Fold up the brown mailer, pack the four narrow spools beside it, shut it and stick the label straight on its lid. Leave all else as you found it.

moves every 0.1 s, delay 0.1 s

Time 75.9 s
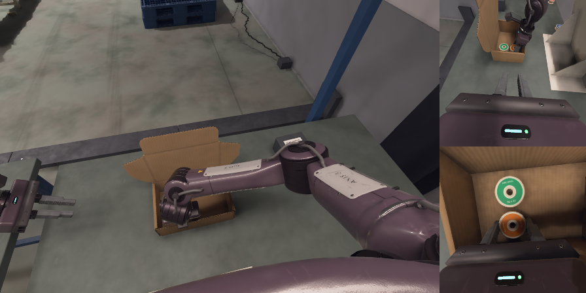C553 R470687314494596527597500523062e546594307 L405637301575564518523500403021e372557221 E487553

hold
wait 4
R502498499
hold
hold
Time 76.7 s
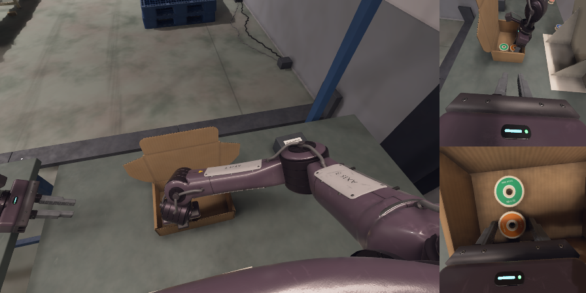C553 R471687314493596527597500523070e547594307 L405637301575564518523500403021e372557221 E487553

hold
R501477497
R503455494e503490507
R508448496e504486510
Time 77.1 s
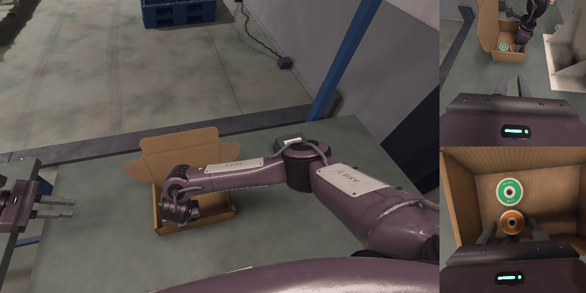C553 R471677313493596527597500523070e548592308 L405637301575564518523500403021e372557221 E487553

R514452500500500500515e506481513
R527464507e518477515
R540477515e534480512
R547490519500498500500e546487504
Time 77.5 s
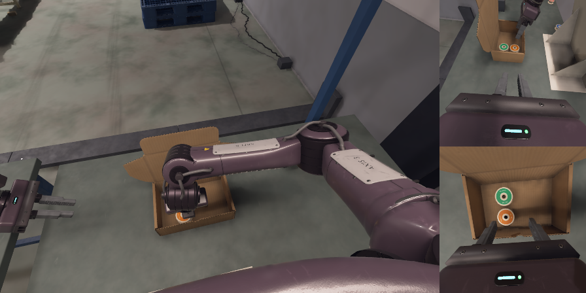C553 R482661316493596527597500524079e558583314 L405637301575564518523500403021e372557221 E487553

R549500519501495500500e554490498
R550504512502492501500
R550504502503489502500
R549504490503488502500
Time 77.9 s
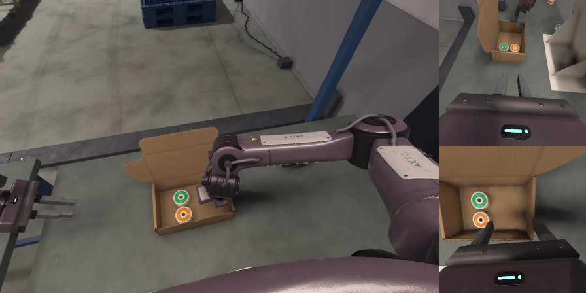C553 R503662321488595528594501535085e584579309 L405637301575564518523500403021e371557220 E487553

R547503480502489502500
R543502472502489502500
R540503467502488502500e550480463
R540503465503488502500e547475458
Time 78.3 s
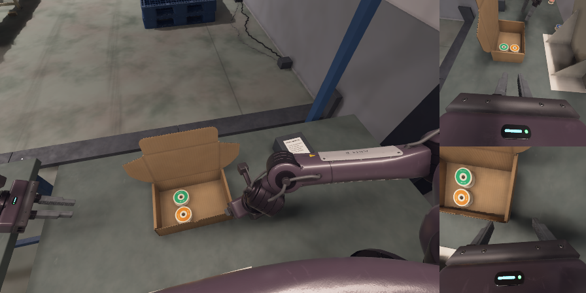C553 R521664310481594528586502551085e608572295 L405637301575564518523500403021e371557221 E487553

R539502465503488503500
R539502465502488503500
R539502466503488502500
R539502467503488502500
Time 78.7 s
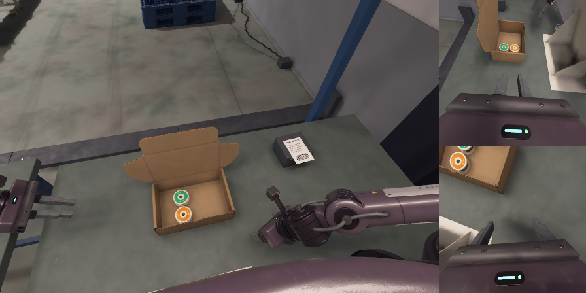C553 R538665295473592528576503565085e625559273 L405637301575564518523500403021e371557221 E487553

R538502466503488502500
R535502464503488503500
R532503460503488503500
R525505456503489502500
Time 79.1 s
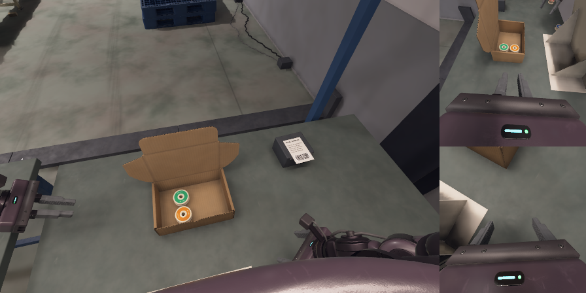C553 R554666279465590525563503578085e629546258 L405637301575564518523500403021e371557222 E487553

R517506452503489502500
R507507450503488502500e499507511 Le500502501
R499508448503488502500e498521517 Le500497501
R494509448502492501500
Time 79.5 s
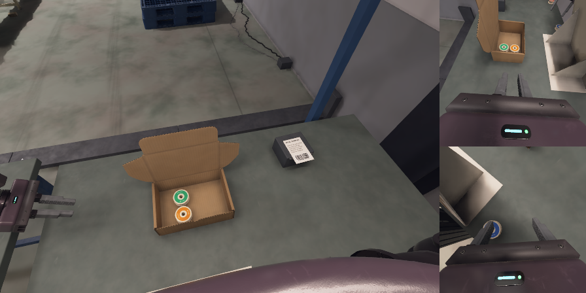C553 R558669258458588522548501588085e629548261 L405637301575564517523500403021e371557222 E487553

R493508452501496501500
R496504470
R499501489
hold
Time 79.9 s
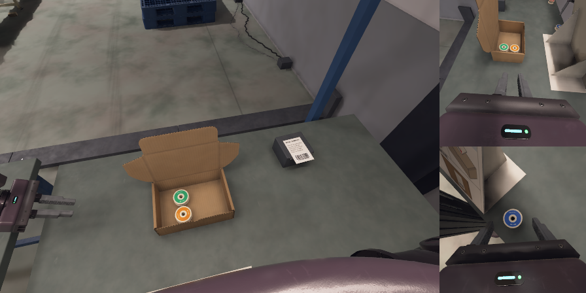C553 R556671245456587522545500589085e628558263 L405636301575564518523500403021e371557222 E487553

hold
hold
hold
R500501499
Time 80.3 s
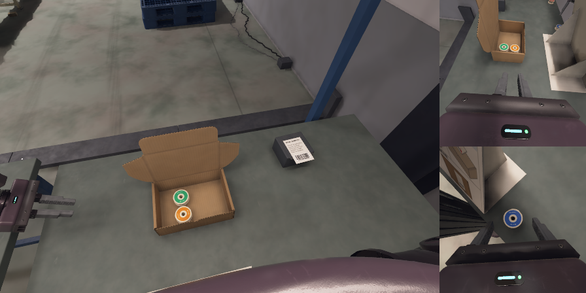C553 R556671245456587522545500589085e628558263 L405637301575564518523500403021e371557222 E487553

hold
hold
hold
R497515501500499500489
R493530503
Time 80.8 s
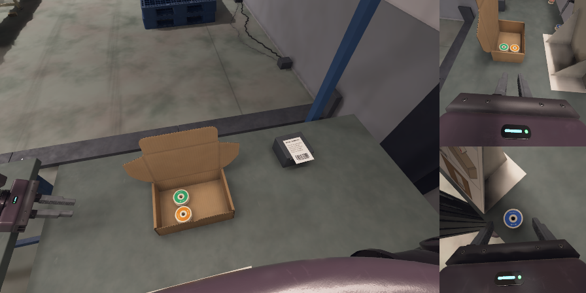C553 R555672245456587522545500589085e627561264 L405637301575564518523500403021e371557222 E487553

R491535504500500500500e491534503
R492532504
R495520501500500500475
R499508500
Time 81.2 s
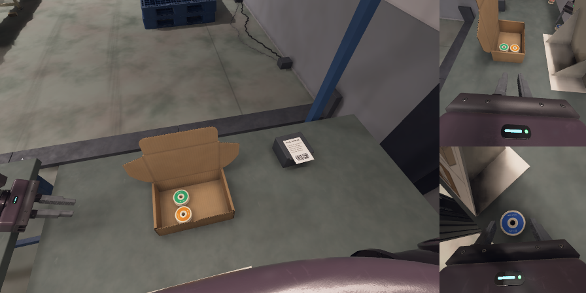C553 R551686247456587522544500590067e624574265 L405637301575564518523500403021e371557222 E487553

R501502499
hold
hold
R501501499500500499493
hold
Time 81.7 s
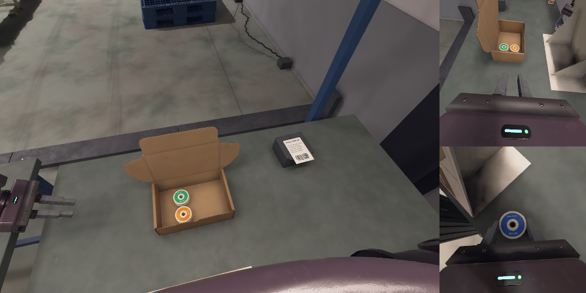C553 R551687247456587522544500590057e624574265 L405637301575564518523500403021e371557222 E487553

R501498499
R501481504
R500463511500501500504
R499464526500504500500
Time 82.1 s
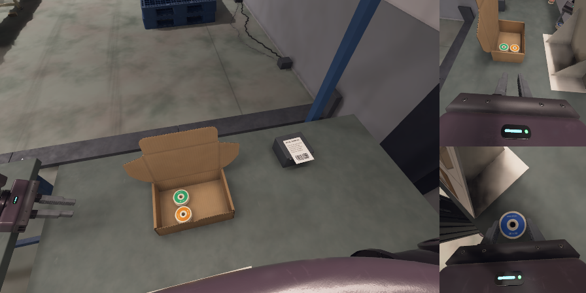C553 R552679249457588522545500589057e626566264 L405637301575564518523500403021e371557222 E487553

R499474541500508501500
R499482549500511501500
R498486550500512500500
R495488549500513500500
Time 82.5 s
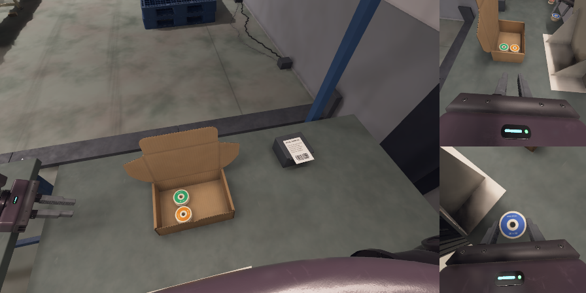C553 R551670269461588528558500582057e628554264 L405637301575564518523500403021e371557222 E487553

R490488548501514500500
R483488546501514500500
R476489543500513500500
R470490539500513500500
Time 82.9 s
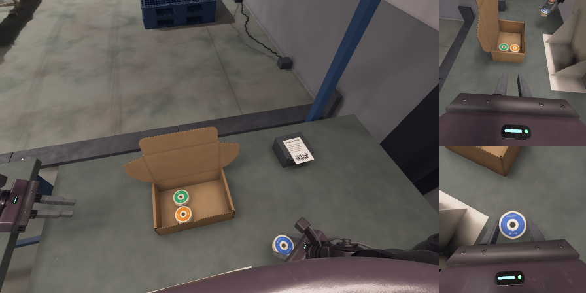C553 R543665290467588536574500568057e627556266 L405637301575564518523500403021e371557222 E487553

R466491536500513500500
R463491534500513500500e483533529
R462492532500514500500e477534535
R461492531500514500500
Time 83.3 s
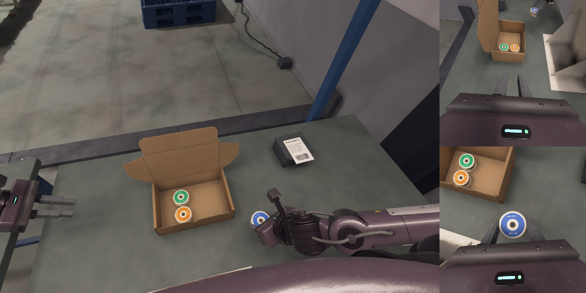C553 R527662305475588541586500551057e620570278 L405637301575564518523500403021e371556221 E487553

R461492531500513500500
R461493530500513500500
R461494528500514500500
R459496526500513500500
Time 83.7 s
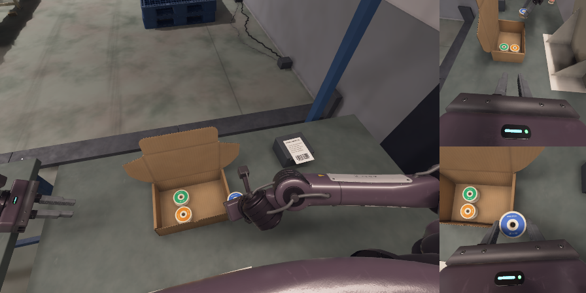C553 R509658319484587546594500533057e601590290 L405637301575564518523500403021e371556221 E487553

R459499524500511500500e436542509
R459506523e444523512
R461513521e458506516
R470527517499500500500e474494519
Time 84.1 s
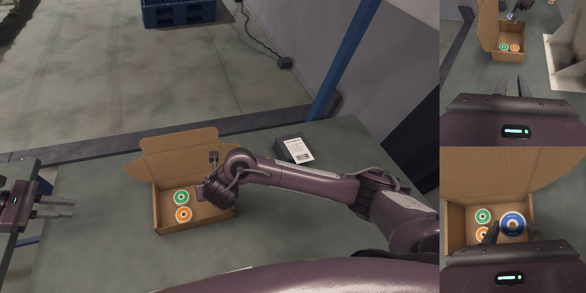C553 R491661330489587547597500523057e578602295 L405637301575564518523500403021e371556221 E487553

R482540512e485488518
R493548509e491489514
R499548506501499501500e491493509
R502536503e493497505
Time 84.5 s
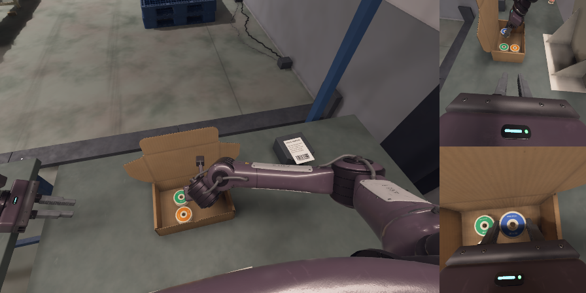C553 R485680335489588547597500523057e572599301 L405637301575564518523500403021e371556221 E487553

R503523500500499501513e495499502
R503511498
hold
hold
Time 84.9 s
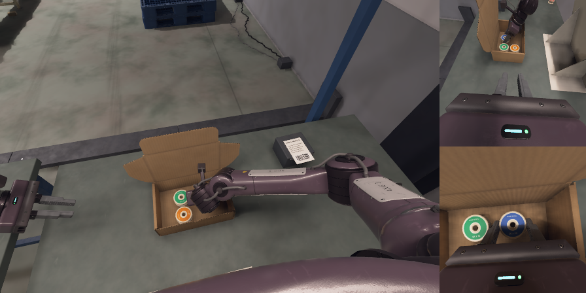C553 R485686335489588547597500523061e571598302 L405637301575564518523500403021e371556221 E487553

hold
R501500499
hold
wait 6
R502477497
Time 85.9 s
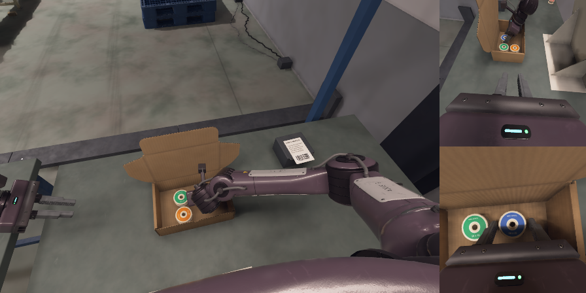C553 R485687335488588547597500523070e571598301 L405637301575564518523500403021e371556221 E487553

R503456494
R507449491e511504492
R513452490500500500515e510508489
R526463488e519506486
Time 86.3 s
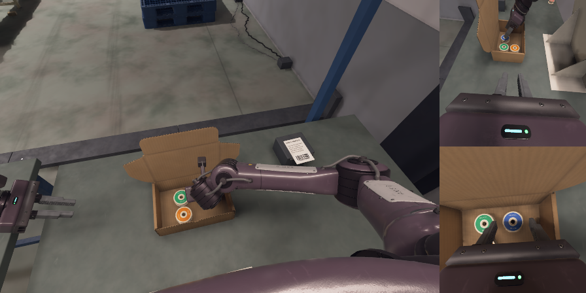C553 R487669332488588547597501524070e577600298 L405637301575564518523500403021e371556221 E487553

R539476484e529500483
R546488481e539490486
R550497481e546478488
R550502481500500499500e548470488
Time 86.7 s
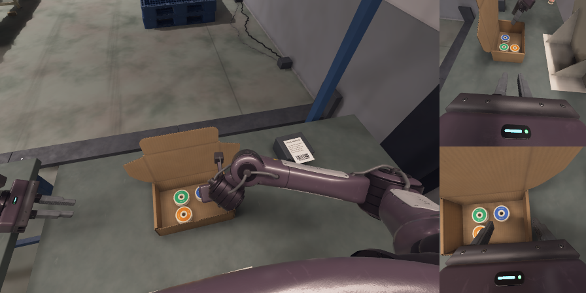C553 R503660325488588547597501524085e594595292 L405637301575564518523500403021e371556221 E487553

R549503480499499499500e546465486
R549504480498499499500e544461482
R549504480497498499500
R550504480497498499500
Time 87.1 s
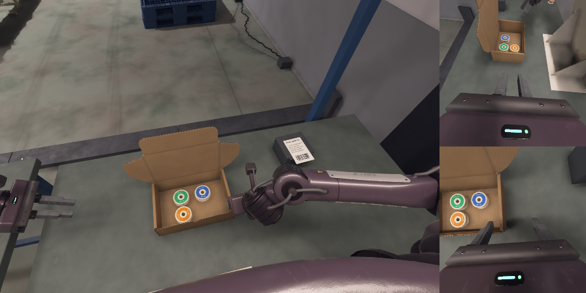C553 R525662317489589545597500525085e614579284 L405637301575564518523500403021e371556221 E487553

R549504480497498499500
R549504481497498499500
R548503481497498499500
R548503481497497499500
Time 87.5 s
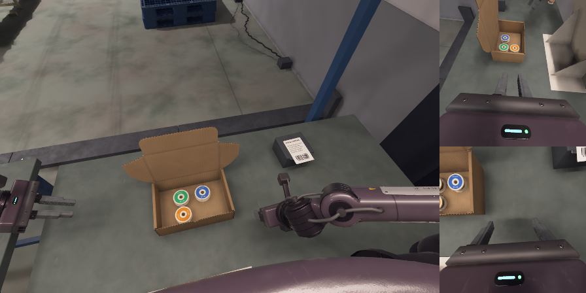C553 R546664309489591540596499528085e625560271 L405637301575564518523500403021e371557221 E487553

R549504480496497499500
R549504480496498499500
R548504480497498499500
R548504480497498499500
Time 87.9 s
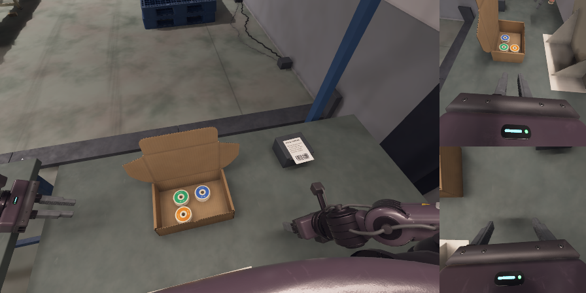C553 R567665300489593534595499532085e629543261 L405637301575564518523500403021e371557222 E487553

R548503481497498499500
R549504480497498499500e498476486
R549504480497498499500
R548503480497498499500
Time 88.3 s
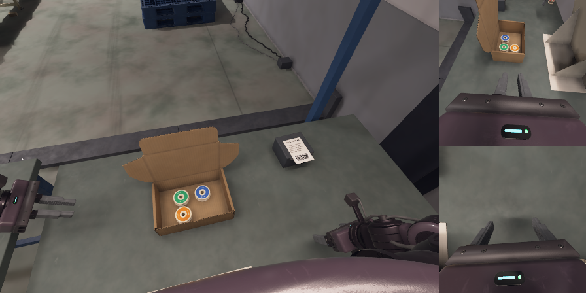C553 R588667292490595530594499535085e628532255 L405637301575564518523500403021e371557222 E487553

R548503480497498499500
R549504480497498498500
R549504481497498498500
R548504480496498499500
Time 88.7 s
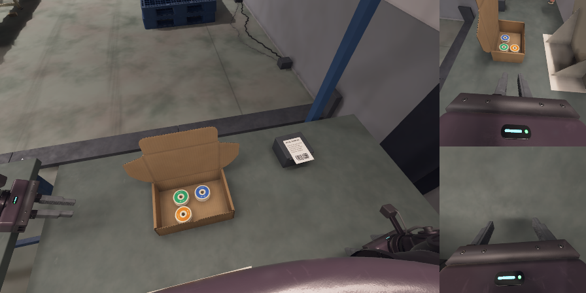C553 R609668284491596525592499538085e626527254 L405637301575564518523500403021e371557222 E487553

R548503480497498499500
R548503480497498499500
R547503481497498499500
R548504480497498498500
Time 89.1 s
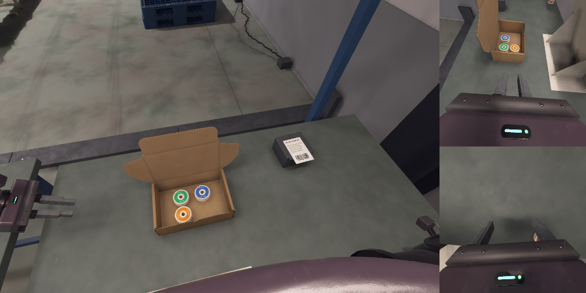C553 R631670276491598520591500541085e626527255 L405637301575564518523500403021e370557222 E487553

R548504480497498498500
R547503480
R544503482
R527501489
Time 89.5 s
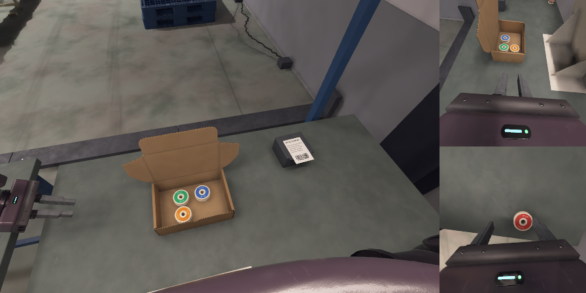C553 R652671267492598516590500543085e628533257 L405637301575564518523500403021e370557222 E487553

R509500496
hold
hold
hold
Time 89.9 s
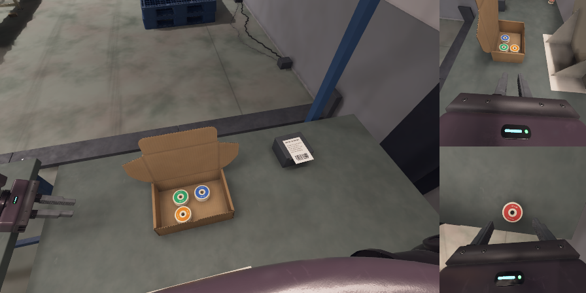C553 R656672266492598516590500543085e628534257 L405637301575564518523500403021e370557222 E487553

hold
hold
R499500499
hold
hold
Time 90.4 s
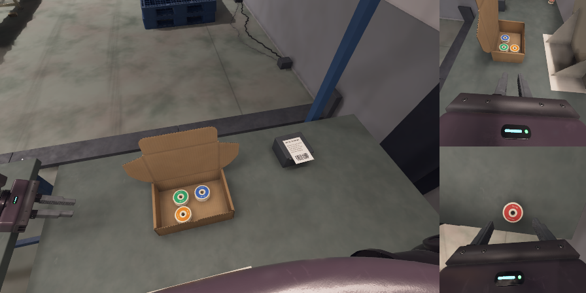C553 R656672266492598516590500543085e628534257 L405637301575564518523500403021e370557222 E487553

hold
R499514503500500500489
R498529506
R496535508
R497532507
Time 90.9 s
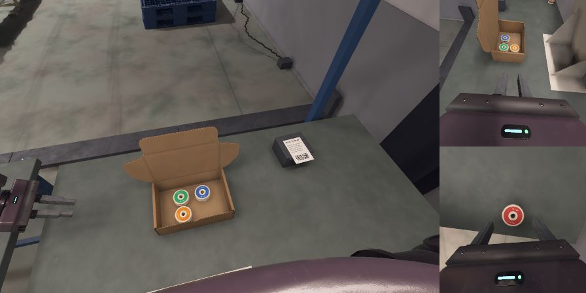C553 R655680268492598516590500543084e629544260 L405637301575564518523500403021e370557222 E487553

R499521504500500500475
R500508500
hold
R499500498
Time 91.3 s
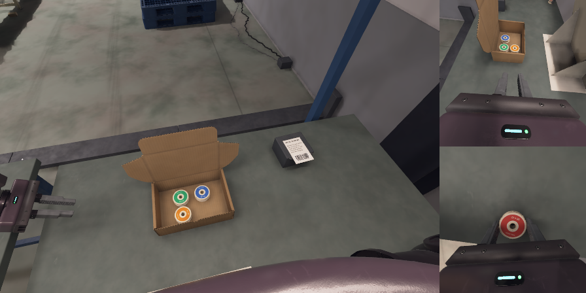C553 R655688269492598516590500543057e628550262 L405637301575564518523500403021e370557222 E487553

hold
R500500499500500499493
hold
R499497500500500500504
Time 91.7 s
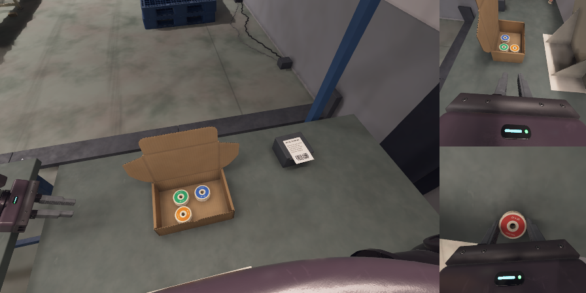C553 R655688269493598516590500543057e628550262 L405637301575564518523500403021e370557222 E487553

R496480502
R492463506
R480463516
R467475525
